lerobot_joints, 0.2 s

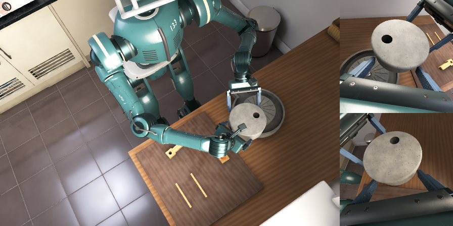R joints 68 4 -55 54 -90 84 -65, 547 71 166, -18 64 -75, 97 26 -1, 110. L joints 24 43 -27 129 -139 77 21, 472 165 164, 62 -33 -71, -47 -88 0, 110. Torso joints 429. Base. Camera 785 -274 1274, -39 14 -91, 54 84 -11
{"right_j1.pos": 67.8, "right_j2.pos": 4.2, "right_j3.pos": -54.6, "right_j4.pos": 53.7, "right_j5.pos": -90.1, "right_j6.pos": 83.7, "right_j7.pos": -64.7, "right_grip.pos": 100, "left_j1.pos": 24.0, "left_j2.pos": 42.8, "left_j3.pos": -27.0, "left_j4.pos": 128.6, "left_j5.pos": -139.1, "left_j6.pos": 77.0, "left_j7.pos": 20.6, "left_grip.pos": 100, "t1.pos": 429.3, "forward.pos": 0.0, "left.pos": 0.0, "turn_left.pos": 0.0}

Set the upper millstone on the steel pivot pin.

{"right_j1.pos": 67.0, "right_j2.pos": 3.7, "right_j3.pos": -54.0, "right_j4.pos": 55.9, "right_j5.pos": -88.7, "right_j6.pos": 83.1, "right_j7.pos": -65.2, "right_grip.pos": 100, "left_j1.pos": 24.4, "left_j2.pos": 42.1, "left_j3.pos": -27.2, "left_j4.pos": 128.8, "left_j5.pos": -138.4, "left_j6.pos": 74.2, "left_j7.pos": 18.7, "left_grip.pos": 100, "t1.pos": 430.2, "forward.pos": -1.6, "left.pos": 8.0, "turn_left.pos": 5.7}
